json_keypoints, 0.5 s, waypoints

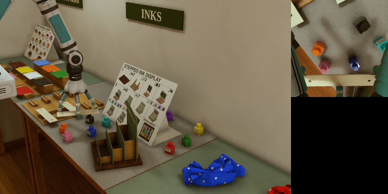R 429 -76 971, -2 0 -100, 28 -96 -1, 158, tips 0 -118 127, 110 -35 130, 52 73 147, -49 68 145, -87 -27 146. Base. Camera -112 -1412 1617, 53 75 -38, 82 -57 0
{"arm": {"points": [432.2, -76.1, 1090.6, 404.8, 9.4, 971.2, 454.2, -161.7, 970.0], "thumb": [0.0, -118.4, 127.2], "index": [110.0, -35.5, 130.4], "middle": [52.3, 73.0, 146.8], "ring": [-49.3, 68.2, 145.2], "little": [-87.2, -26.8, 146.1]}, "base": [0.0, 0.0, 0.000]}

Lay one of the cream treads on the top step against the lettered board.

{"arm": {"points": [409.3, -188.2, 1115.9, 336.2, -139.7, 995.1, 483.7, -238.8, 996.8], "thumb": [0.0, -118.4, 126.3], "index": [111.7, -36.2, 128.8], "middle": [51.3, 75.6, 146.4], "ring": [-45.4, 62.9, 147.1], "little": [-89.6, -24.6, 145.5]}, "base": [0.0, 0.2, 0.000]}
